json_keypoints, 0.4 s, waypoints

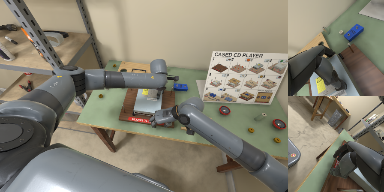R 411 40 871, 8 5 -100, -24 97 3, 36, tips 16 21 123, 26 73 125, 6 73 125, -13 40 67. L 608 105 890, -28 -5 -96, -94 -18 29, 95, tips 18 9 122, 28 -98 125, 6 -107 125, -13 -40 67. Base. Camera 120 25 1494, 56 20 -80, 34 -94 0
{"right": {"points": [401.1, 33.8, 990.3, 417.6, 12.6, 870.1, 404.0, 66.8, 871.7], "thumb": [16.3, 20.5, 123.5], "index": [25.9, 73.1, 125.0], "middle": [5.6, 72.8, 124.6], "ring": [-13.1, 40.5, 66.5]}, "left": {"points": [641.5, 111.0, 1005.0, 553.5, 95.2, 906.4, 661.9, 115.3, 873.6], "thumb": [17.5, 9.0, 121.7], "index": [28.2, -97.9, 125.4], "middle": [5.6, -107.2, 124.8], "ring": [-13.1, -40.2, 67.3]}, "base": [0.0, 0.0, 0.000]}

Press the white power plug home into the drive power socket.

{"right": {"points": [404.3, 35.4, 992.4, 420.9, 14.0, 872.1, 407.2, 68.5, 873.7], "thumb": [16.4, 20.7, 123.5], "index": [26.0, 73.9, 124.7], "middle": [5.6, 72.7, 124.6], "ring": [-13.3, 40.4, 65.7]}, "left": {"points": [638.5, 110.1, 1003.4, 557.8, 95.5, 902.6, 652.1, 112.9, 874.1], "thumb": [17.7, 7.4, 122.3], "index": [27.2, -91.3, 126.7], "middle": [5.6, -107.1, 124.8], "ring": [-13.0, -40.2, 67.1]}}
